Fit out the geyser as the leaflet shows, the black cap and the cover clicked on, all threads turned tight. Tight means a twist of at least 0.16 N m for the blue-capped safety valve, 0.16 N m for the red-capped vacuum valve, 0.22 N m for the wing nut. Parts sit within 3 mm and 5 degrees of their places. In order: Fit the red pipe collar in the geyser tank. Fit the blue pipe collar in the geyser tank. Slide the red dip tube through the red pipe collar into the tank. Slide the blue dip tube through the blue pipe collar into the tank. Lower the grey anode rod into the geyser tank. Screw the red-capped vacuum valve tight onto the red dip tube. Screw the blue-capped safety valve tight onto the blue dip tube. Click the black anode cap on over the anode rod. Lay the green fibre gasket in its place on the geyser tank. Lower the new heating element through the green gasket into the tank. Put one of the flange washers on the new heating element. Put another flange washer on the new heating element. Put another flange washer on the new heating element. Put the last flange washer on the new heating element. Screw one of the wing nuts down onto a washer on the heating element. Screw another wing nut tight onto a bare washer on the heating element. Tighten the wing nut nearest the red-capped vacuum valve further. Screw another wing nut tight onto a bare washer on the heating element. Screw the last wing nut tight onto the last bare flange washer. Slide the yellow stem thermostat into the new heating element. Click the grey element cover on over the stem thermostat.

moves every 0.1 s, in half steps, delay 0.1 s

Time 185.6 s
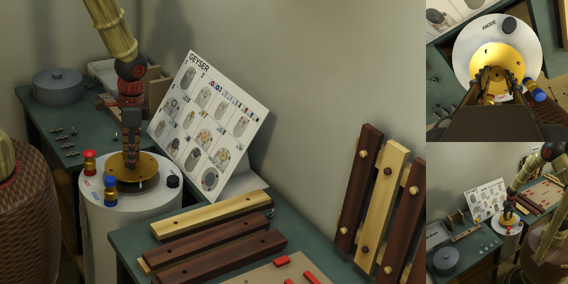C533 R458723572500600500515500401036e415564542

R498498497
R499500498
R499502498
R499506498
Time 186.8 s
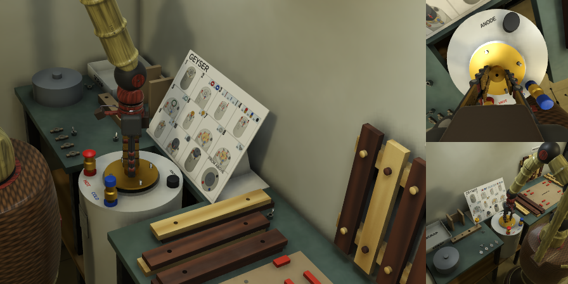C533 R458729572501600500515500401036e417567544

hold
hold
hold
hold
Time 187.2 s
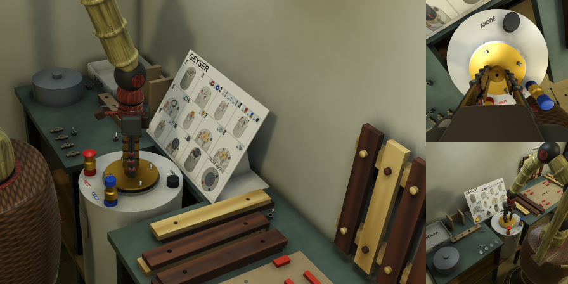C533 R458729572501600500515500401037e418567544

R498496497
hold
hold
hold
hold
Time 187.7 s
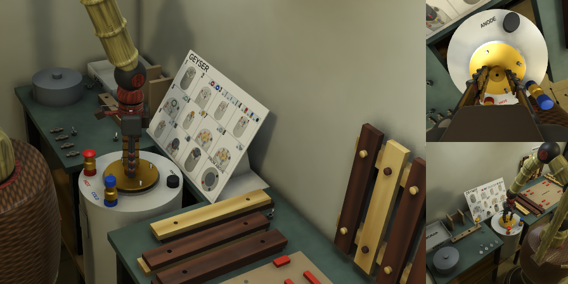C533 R458729572501600500515500401047e417567544

R499478498
R497458499500498500484
R485436507500496500500
R466428517500492500500
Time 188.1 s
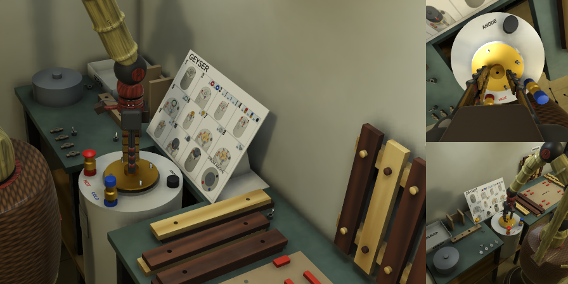C533 R457724573501600500516500401046e415565542

R444436535500488500500
R425458546501486502500
R415478553501486502500
R413490556501488502500
